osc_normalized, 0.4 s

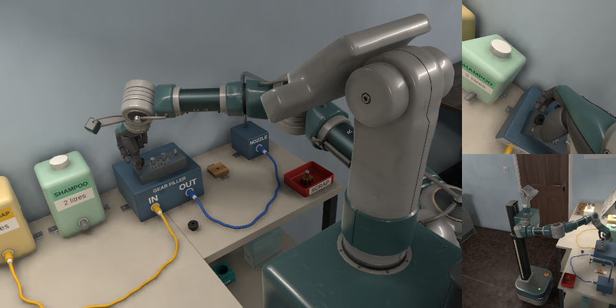R 707 76 951, 0 -1 -100, 100 1 0, 30, tips 15 24 125, 24 69 125, 6 69 125, -10 40 66, -22 39 60. Base. Camera -149 300 1491, 73 -43 -54, -55 -83 -7

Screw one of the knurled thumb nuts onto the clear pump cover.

[-0.017, -0.045, 0.000, -0.001, -0.001, 0.620, 0.41, 0.000, 0.000, 0.000, 0.000, 0.000, 0.000, 0.000, 0.000, 0.000, 0.000, 0.000, 0.000, 0.000, 0.000, 0.000, 0.001, 0.000, -0.001]
